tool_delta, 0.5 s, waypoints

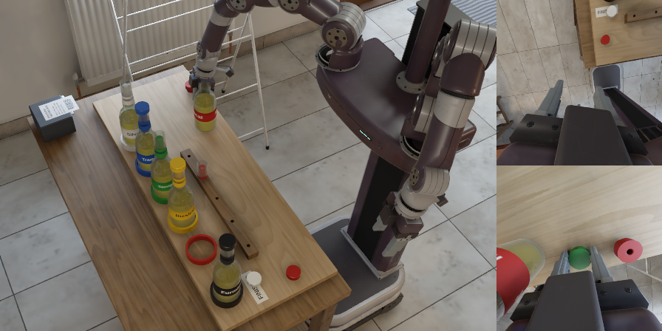R -118 1439 1477, -16 98 -7, -39 1 92, 40. L 359 1142 734, -20 98 -3, -17 -1 98, 60. Base. Camera 1478, 3 77 64, 100 -4 0

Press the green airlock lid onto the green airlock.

R508499455499500505490 L500500500500500500500 B500500500
